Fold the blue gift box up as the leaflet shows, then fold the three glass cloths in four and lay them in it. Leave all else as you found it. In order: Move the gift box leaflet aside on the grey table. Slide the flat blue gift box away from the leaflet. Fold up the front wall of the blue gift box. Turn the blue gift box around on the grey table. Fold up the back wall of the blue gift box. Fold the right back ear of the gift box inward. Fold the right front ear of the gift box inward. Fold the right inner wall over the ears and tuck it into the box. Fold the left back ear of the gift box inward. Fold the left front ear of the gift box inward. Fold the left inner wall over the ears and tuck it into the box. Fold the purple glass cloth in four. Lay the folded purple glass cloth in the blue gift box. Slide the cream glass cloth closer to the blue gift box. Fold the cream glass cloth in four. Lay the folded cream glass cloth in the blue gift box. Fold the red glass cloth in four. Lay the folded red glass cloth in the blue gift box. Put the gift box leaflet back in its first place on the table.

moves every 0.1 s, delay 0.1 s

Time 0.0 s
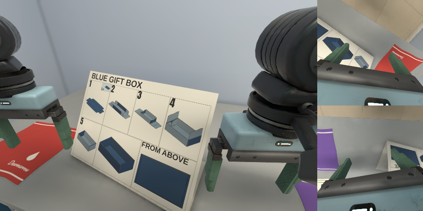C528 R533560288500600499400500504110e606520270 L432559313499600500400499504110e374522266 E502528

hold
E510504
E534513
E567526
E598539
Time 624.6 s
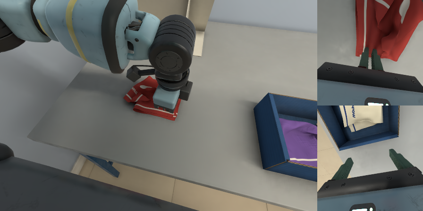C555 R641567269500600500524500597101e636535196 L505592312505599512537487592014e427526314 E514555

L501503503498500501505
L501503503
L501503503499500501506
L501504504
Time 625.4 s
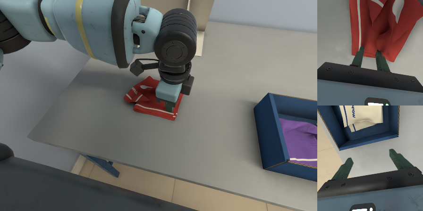C555 R641567269500600500524500597101e636535196 L506592314503600507537492592036e428528314 E514555

L501504503500500501506
L501504504
L501503503500500500506
L501503504
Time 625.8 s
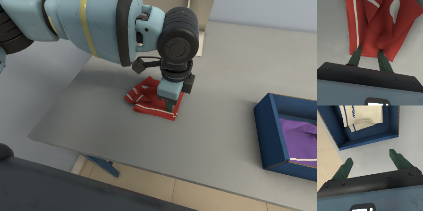C555 R641567269500600500524500597101e636535196 L507592316503600507538493592048e429528315 E514555

L501503503500500500506
L501503504
L501504503500500500505
L501503504
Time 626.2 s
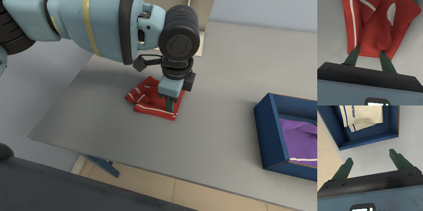C555 R641567269500600500524500597101e636535196 L507592317502600506538494592058e429528315 E514555

L501503504500500500507
L502503504
L501504503501500500505
L501504504501500500500
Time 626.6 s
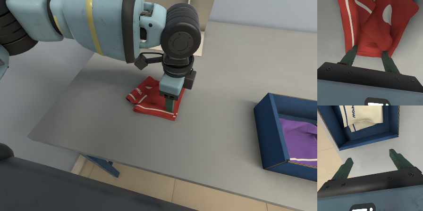C555 R641567269500600500524500597101e636535196 L508592318502600505538495593070e430529315 E514555

L501504503500500500506
L501503504
L501503503501500500505
hold
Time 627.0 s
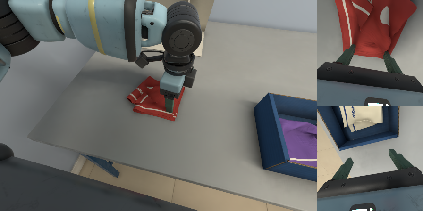C555 R641567269500600500524500597101e636535196 L508592319502600504537496593081e430529315 E514555

L500504501
hold
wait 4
L500496500500500500500
L500491500500500501497
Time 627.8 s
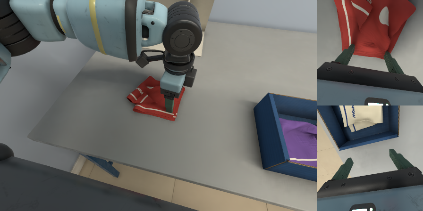C555 R641567269500600500524500597101e636535196 L508592320502600504537496593081e431529315 E514555

L499484500500500501500
L497478500499500501492
L490479501499496501500
L483484501499492501493
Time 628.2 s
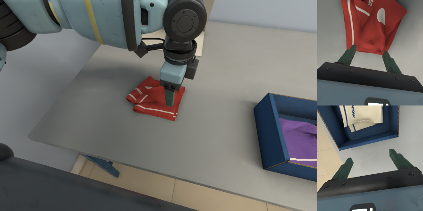C555 R641567269500600500524500597101e636535196 L507584320500600502537498593073e430526314 E514555

L480488502499490500500
L478490502499490500493e478493496
L477491502499489500500e479492496
L477492501499489500494
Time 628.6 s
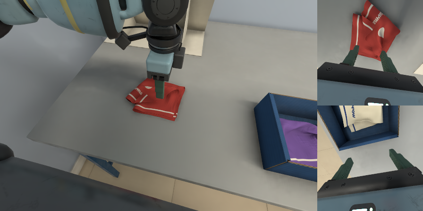C555 R641567269500600500524500597101e636535195 L498579320500600501522499597059e423522313 E514555

L476495502499488500500
L477499503500488501497
L481500502500491501500
L487500501500494500500
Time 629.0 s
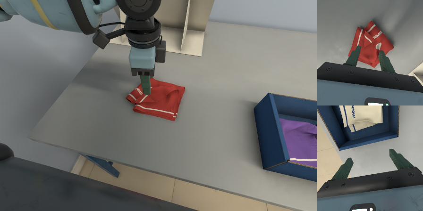C555 R641567269500600500524500597101e636535196 L488577321499600500505500600050e413522311 E514555

L494500501500497500500
L498500501
hold
hold
L500502503498499500492
